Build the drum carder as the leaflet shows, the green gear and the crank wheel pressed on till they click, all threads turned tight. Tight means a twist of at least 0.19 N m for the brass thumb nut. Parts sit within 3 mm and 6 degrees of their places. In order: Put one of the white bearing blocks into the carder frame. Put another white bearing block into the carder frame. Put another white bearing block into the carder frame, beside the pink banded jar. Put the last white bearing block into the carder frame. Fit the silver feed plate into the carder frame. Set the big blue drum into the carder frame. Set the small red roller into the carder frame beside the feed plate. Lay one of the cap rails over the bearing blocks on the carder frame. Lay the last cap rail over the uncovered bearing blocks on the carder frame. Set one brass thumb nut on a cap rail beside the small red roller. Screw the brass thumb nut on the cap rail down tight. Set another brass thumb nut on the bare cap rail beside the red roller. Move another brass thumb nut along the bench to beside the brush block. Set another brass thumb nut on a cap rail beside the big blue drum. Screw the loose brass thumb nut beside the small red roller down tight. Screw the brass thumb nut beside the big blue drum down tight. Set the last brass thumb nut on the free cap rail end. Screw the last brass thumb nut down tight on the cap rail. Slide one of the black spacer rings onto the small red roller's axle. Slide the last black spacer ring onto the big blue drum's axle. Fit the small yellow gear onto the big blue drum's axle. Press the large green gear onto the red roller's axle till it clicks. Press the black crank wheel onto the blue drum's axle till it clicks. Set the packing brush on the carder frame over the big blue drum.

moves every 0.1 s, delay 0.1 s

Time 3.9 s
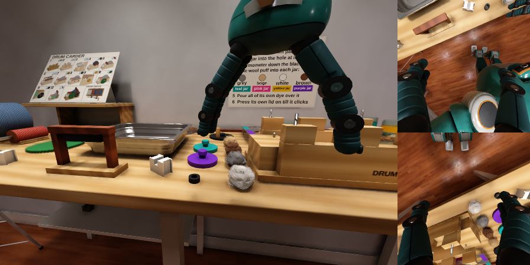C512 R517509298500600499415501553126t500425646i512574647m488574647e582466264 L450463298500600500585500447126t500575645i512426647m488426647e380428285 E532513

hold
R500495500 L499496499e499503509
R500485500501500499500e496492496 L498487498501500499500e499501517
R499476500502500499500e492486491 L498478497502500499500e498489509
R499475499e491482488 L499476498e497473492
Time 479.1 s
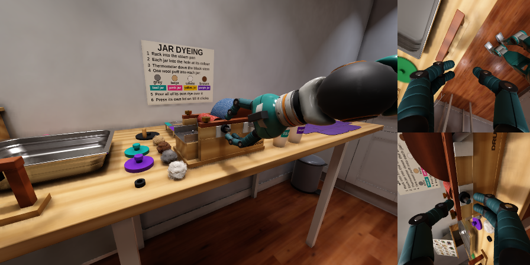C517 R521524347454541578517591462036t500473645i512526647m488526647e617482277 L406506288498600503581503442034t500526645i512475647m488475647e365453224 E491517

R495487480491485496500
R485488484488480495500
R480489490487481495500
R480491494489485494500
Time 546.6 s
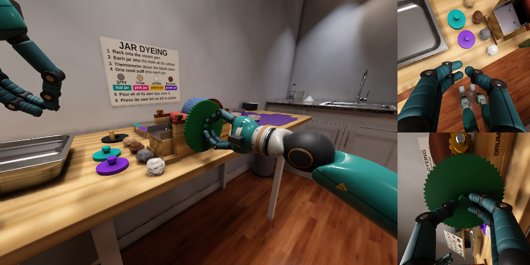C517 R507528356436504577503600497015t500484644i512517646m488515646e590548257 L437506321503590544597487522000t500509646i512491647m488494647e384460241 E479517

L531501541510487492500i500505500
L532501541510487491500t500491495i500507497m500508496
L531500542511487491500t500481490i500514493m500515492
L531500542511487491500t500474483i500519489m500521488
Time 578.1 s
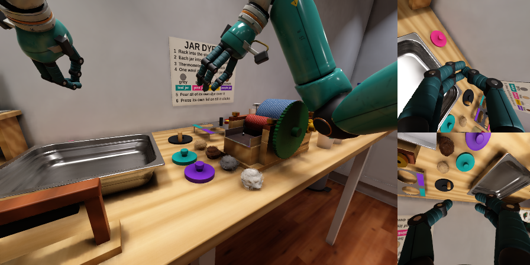C517 R506498359448581526443490418042t500470646i512529647m488529646e573514329 L416495355468561572528433569000t500504645i512495646m488496647e420469240 E454517

Re531480501
Re535474500
Re534471499
Re534468497
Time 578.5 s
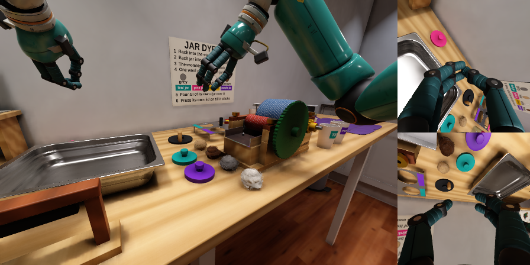C517 R506498359448581526443490418042t500470646i512529647m488529646e587503329 L416495355468561573528433569000t500504645i512495646m488496647e419469240 E454517

R499500499e531466496
Re527464495
Re524463494
Re522462493
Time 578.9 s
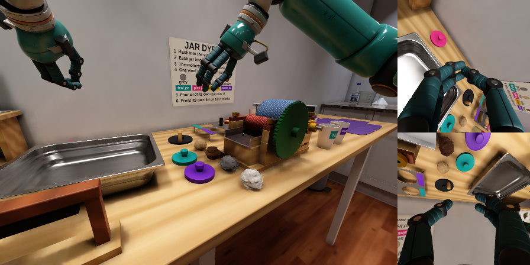C517 R506498359448581527443490418042t500470646i512529647m488529646e599488327 L416495355468561573528433569000t500504645i512495646m488496647e420469240 E454517

Re518461492
R500500500e514459491
Re512460490
R500501499e507470493
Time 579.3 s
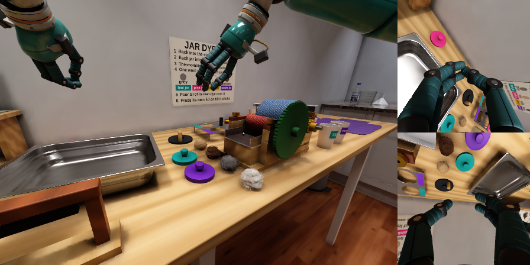C517 R506498359448581527443490418042t500470646i512529647m488529646e606470323 L416495355468561572528433569000t500504645i512495646m488496647e419469240 E454517

Re502485495
hold
hold
hold
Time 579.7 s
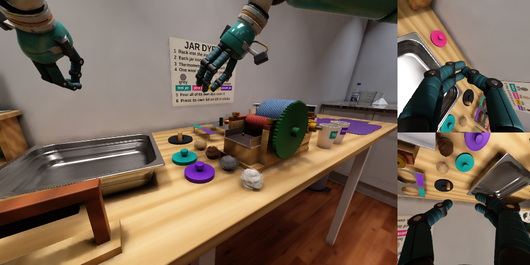C517 R506498358448581527443490418042t500470646i512529647m488529646e607466322 L416495355468561572528433569000t500504645i512495646m488496647e420469240 E454517

hold
hold
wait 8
B502500504
B508502516
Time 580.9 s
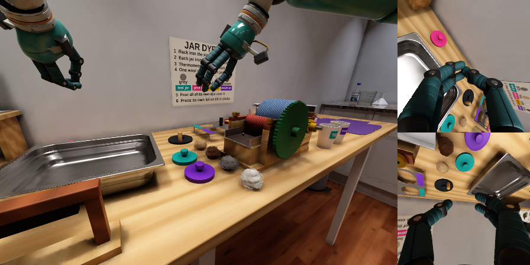C517 R506498358448581527443490418042t500470646i512529647m488529646e606466323 L416495355468561572528433569000t500504645i512495646m488496647e419469240 E454517

B516504533
B524507549
R496501502 B529508559
B531509563
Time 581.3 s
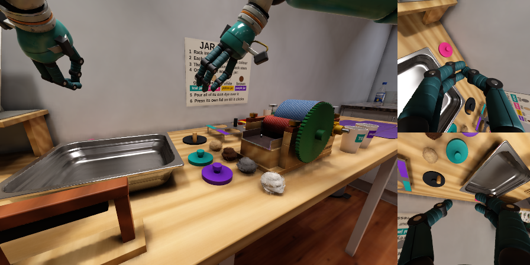C517 R506498358447581526443490418042t500470646i512529647m488529646e602466325 L416495355468561572529433569000t500504645i512495646m488496647e417469239 E454517

B529508559
B524507549
B516504534
B507502515
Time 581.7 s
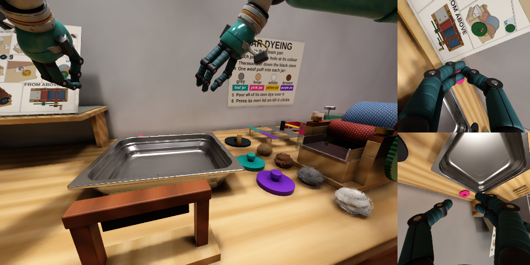C517 R506498359448581526443490418042t500470646i512529647m488529646e606466323 L416495355468561573528433569000t500504645i512495646m488496647e419469239 E454517

hold
hold
hold
hold
